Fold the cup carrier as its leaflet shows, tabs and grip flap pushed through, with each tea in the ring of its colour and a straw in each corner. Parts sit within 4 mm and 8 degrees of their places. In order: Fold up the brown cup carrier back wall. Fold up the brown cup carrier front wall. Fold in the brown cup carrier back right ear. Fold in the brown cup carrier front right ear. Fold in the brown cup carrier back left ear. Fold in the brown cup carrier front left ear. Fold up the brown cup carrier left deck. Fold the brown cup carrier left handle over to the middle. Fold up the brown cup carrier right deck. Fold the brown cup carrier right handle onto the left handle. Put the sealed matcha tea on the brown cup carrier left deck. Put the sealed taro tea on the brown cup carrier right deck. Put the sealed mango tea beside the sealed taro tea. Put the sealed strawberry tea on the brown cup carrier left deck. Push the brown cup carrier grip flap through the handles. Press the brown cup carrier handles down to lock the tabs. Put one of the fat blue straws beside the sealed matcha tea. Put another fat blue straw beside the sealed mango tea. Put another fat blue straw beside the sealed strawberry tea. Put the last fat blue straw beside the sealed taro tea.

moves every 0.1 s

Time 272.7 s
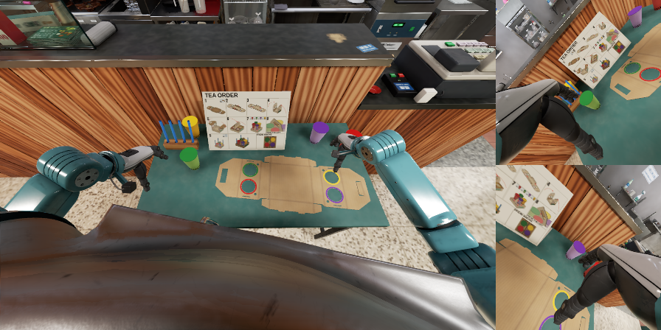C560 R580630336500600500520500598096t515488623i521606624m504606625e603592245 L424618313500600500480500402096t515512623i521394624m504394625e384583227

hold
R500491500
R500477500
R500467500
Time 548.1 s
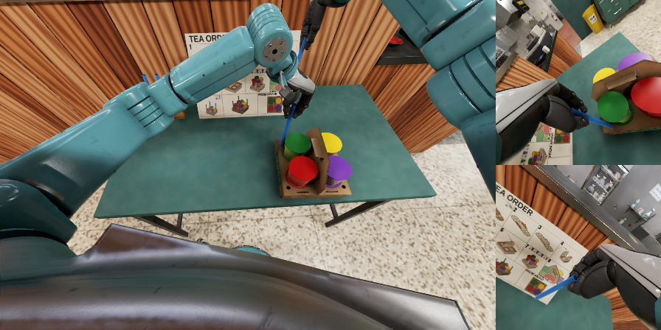C560 R541557386491599505502496600006t515535625i524557626m506555625e570529294 L529584342494600503410495456006t515464625i524443625m507444625e444559315

L500514500
L500517500
L500516500
L500514500
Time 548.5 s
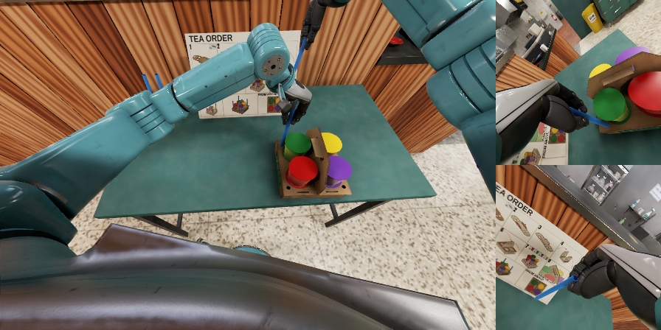C560 R541557386491599505502496600006t515535625i524557626m506555625e570529294 L529590342493600502410495456006t515464625i524443625m507444625e444562314

L500511500
hold
hold
hold
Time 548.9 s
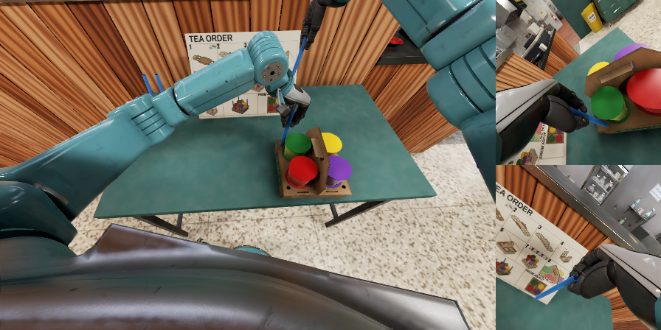C560 R541557386491599505502496600006t515535625i524557626m506555625e570529294 L529592342493600503410495456006t515464625i524443625m507444625e443564313

L496497503499500498500
L492494506496500495500
L486496511493500491500
L481499515490500488500
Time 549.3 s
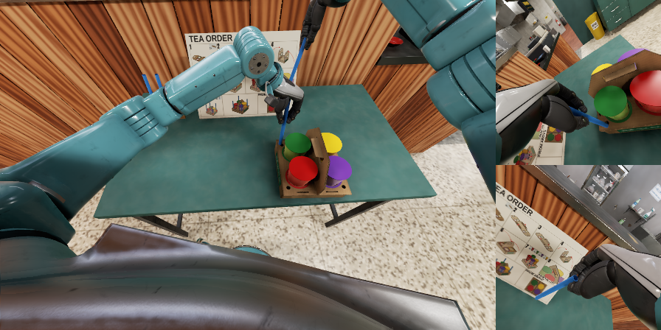C560 R541557386491599505502496600006t515535625i524557626m506555625e570529294 L525591345503600495410500456006t515464625i524443626m507444625e439565313

L478501517488500486500
L478501517488500486500
L478502517489499486500
L480502516490499487500
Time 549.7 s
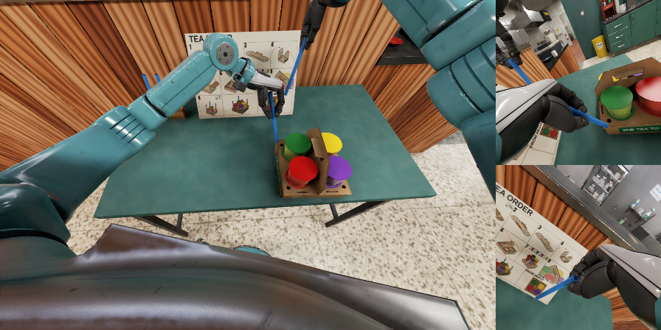C560 R541557386491599505502496600006t515535625i524557626m506555625e570529294 L517591351523595479412511454006t515464625i524443626m507444625e430569310

L488501510493500491500
L496501504
hold
hold
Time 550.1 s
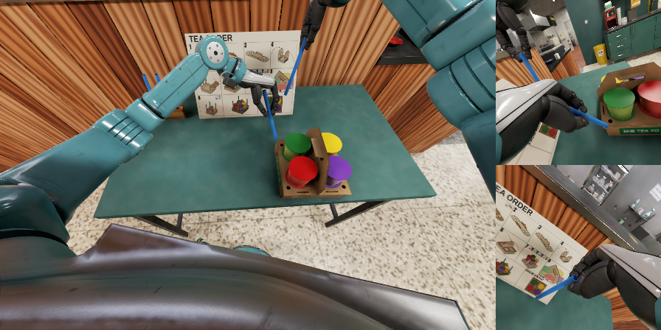C560 R541557386491599505503496600006t515535625i524557626m506555625e570529294 L515591353528592474412514454006t515464625i524443626m507444625e429571309

hold
L506501497
L512502494
L515504492
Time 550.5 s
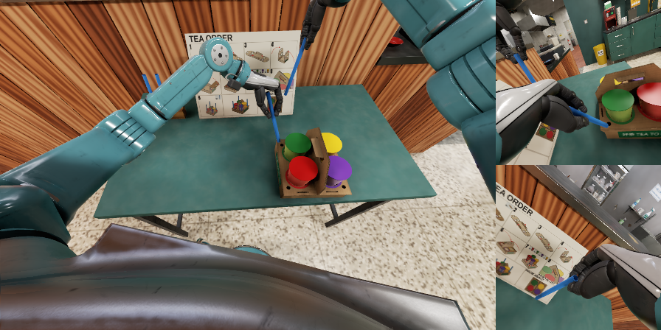C560 R541557386491599505502496600006t515535625i524557626m506555625e570529294 L518592351528593475412514454006t515464625i524443626m507444625e430571309

L514504493499500500500
L508505496
L501505500
L498505501
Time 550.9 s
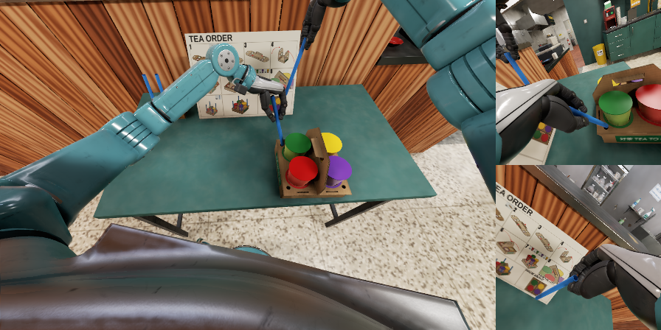C560 R541557386491599505502496600006t515535625i524557626m506555625e570529294 L521594350528592474412514454006t515464625i524443626m507444625e432572309

L498504501
L499503502
L499502502
L500500500502500502500
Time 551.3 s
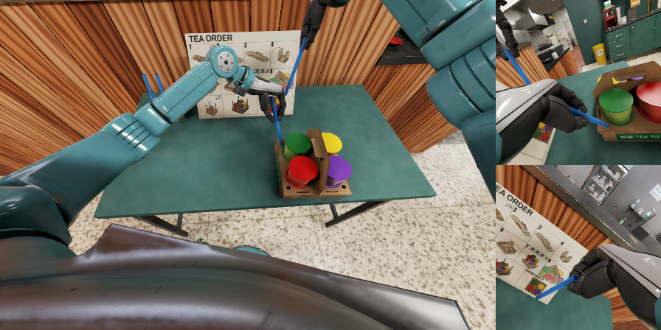C560 R541557386491599505502496600006t515535625i524557626m506555625e570529294 L520595350528592474412514454006t515464625i524443626m507444625e432573309

L502498498504500504500
L506496494507500507500
L509496491509500509500
L511497489510500510500
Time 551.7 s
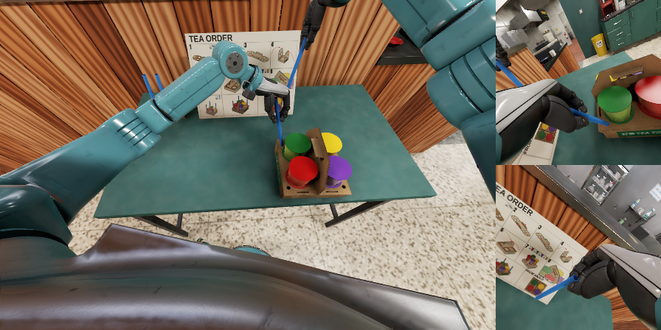C560 R541557386491599505502496600006t515535625i524557626m506555625e570529294 L522594348517597484411509455006t515464625i524443626m507444625e433571310

L512497489510500511500
L512499489510500511500e511489506
L512500489510500510500
L511502489509500509500
